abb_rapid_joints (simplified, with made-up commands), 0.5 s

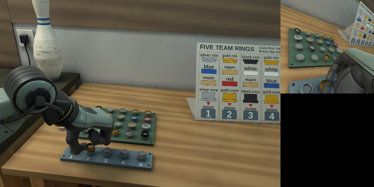R joints 56 -11 132 7 -82 -2, 345 -300 35, 8 3 -100, 64 -77 3, 6, tips 23 37 129, 24 71 131, 8 53 78, -13 51 69. Torso joints 661. Camera -109 -392 414, 90 -7 -42, -6 -100 4
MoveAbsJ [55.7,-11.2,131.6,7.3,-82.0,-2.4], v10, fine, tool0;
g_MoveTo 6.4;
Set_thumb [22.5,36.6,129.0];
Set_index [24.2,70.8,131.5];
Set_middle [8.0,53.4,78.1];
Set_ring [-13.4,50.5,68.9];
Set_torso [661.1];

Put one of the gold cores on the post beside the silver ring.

MoveAbsJ [55.8,-11.0,131.2,7.4,-81.8,-2.5], v10, fine, tool0;
g_MoveTo 0.0;
Set_thumb [23.1,41.3,127.1];
Set_index [25.0,65.8,129.2];
Set_middle [8.0,52.9,78.7];
Set_ring [-13.3,50.1,69.5];
